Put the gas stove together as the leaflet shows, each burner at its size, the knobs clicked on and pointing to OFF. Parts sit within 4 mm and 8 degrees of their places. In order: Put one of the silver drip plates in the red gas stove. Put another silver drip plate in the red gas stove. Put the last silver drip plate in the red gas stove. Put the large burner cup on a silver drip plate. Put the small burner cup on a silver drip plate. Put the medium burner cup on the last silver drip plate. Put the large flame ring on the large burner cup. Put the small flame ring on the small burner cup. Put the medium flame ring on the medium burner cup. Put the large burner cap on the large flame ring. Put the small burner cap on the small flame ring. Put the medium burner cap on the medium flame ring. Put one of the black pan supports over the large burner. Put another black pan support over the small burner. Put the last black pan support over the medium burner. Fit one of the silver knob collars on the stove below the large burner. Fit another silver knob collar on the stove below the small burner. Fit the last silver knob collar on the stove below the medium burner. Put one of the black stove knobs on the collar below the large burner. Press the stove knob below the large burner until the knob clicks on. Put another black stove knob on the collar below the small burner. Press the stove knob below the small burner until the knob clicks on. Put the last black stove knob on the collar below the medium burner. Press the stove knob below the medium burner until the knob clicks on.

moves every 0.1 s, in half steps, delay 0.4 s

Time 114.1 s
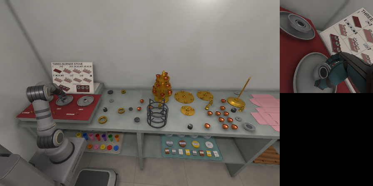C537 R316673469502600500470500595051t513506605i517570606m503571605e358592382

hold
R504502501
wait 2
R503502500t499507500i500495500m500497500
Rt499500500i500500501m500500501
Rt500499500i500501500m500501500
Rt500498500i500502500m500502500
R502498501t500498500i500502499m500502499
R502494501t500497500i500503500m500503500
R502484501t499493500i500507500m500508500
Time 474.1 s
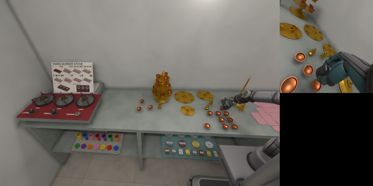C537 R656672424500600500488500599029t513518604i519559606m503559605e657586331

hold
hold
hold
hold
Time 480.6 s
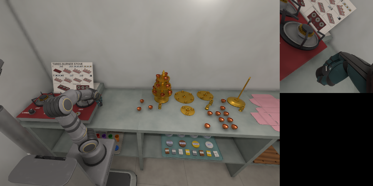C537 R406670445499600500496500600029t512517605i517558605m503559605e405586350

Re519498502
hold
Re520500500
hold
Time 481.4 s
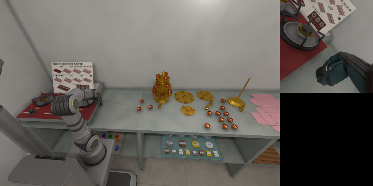C537 R406670445499600500496500600029t512517605i517558605m503559605e413585350

R485496493500502500500
R470492487500508500500
R452488481500518500500
R438486472500526500500
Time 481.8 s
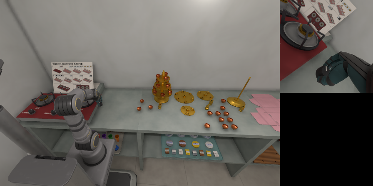C537 R406670445499600500496500600029t512517605i517558605m503559605e416585351

R430484469500534500500e491500483
R428484469499540502500
R426484471499542502500
R425486470500544500500
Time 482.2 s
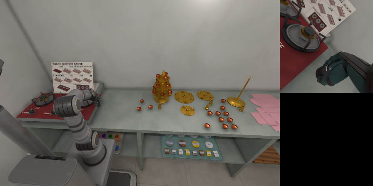C537 R401669443499600500500500600029t512517605i517558605m503559605e415585348

R424488467500542500500
R424490467502542501500
R426492468500540503500
R429498471499536502500
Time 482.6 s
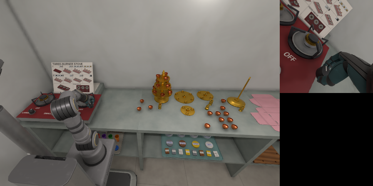C537 R386666437499600500525501597029t512517605i517558605m503559605e413585347

R434504472499530502500
R447512477500522500500
R464520485500512500500
R480520493
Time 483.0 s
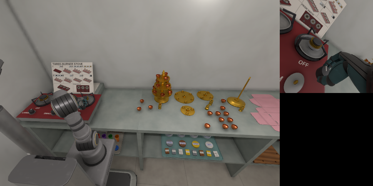C537 R374664431499600500546500589029t512517605i517558605m503559605e411586352

R492516497
hold
hold
hold
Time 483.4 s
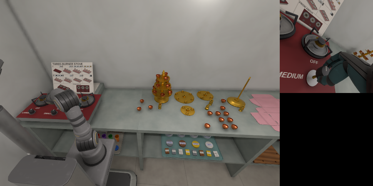C537 R363666427499600501559500580029t512517605i517558605m503559605e409587361

hold
R504502501
R504506501499502502500
R504510498
R503512500
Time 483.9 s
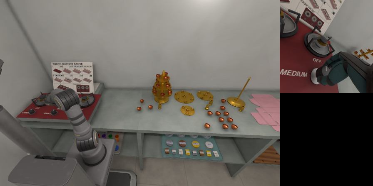C537 R362668426499600500560500580029t512517605i517558605m503559605e408587363

R503512500
R502512501
R502512501t500519495i500489497m501495499
R502512501
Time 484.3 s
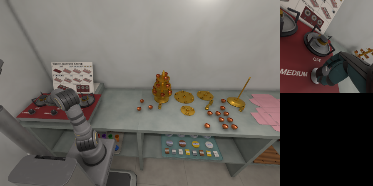C537 R363669426498600500560501580029t512517605i517558605m503559605e408588363

R502510501
R502508501
R503506500
R503504500
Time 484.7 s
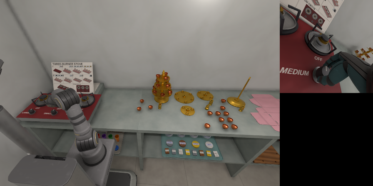C537 R362672426498600500560501580029t512517605i517558605m503559605e407588364

hold
Rt503519495m500494498
hold
hold
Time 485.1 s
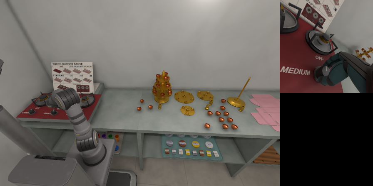C537 R362673426498600500560501580029t511517605i518558605m504559605e407588365

R503500502502508501500
R503500502502512501500
R502500501500512500500
hold
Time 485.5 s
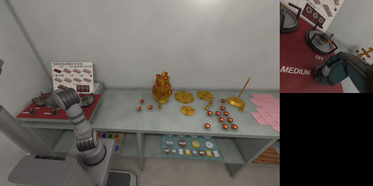C537 R362673426498600500560501580029t512517605i518558605m504559605e407588365

hold
hold
R502502501t502514497i499491498m500495499
Rt501505499i500497499m500498499
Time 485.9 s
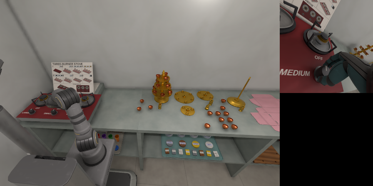C537 R362673426498600500565501576029t512517605i518558605m504559605e407589366

Rt500499500i500501500m500501500
Rt500499500i500501500m500502500
R502498501t500498500i500502500m500502500
R503496500t500498500i500502500m500503500
R503488500t500495500i500506500m500505500
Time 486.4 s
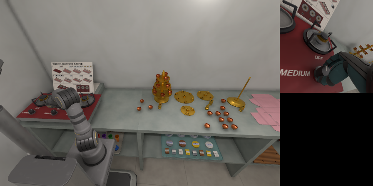C537 R362673426498600500565501576029t512517605i518558605m503559605e406589367

R504482501t500493500i500509500m500508500
R505468504t500495500
R508460509
R518466516
R526480525t501500500
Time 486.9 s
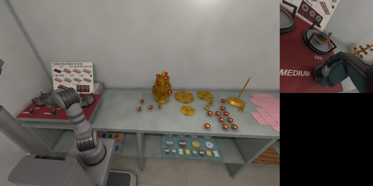C537 R363673426498600500565501576036t512513605i518562605m503563605e407589366

R528496526
R524508521
R516514512
R510518507
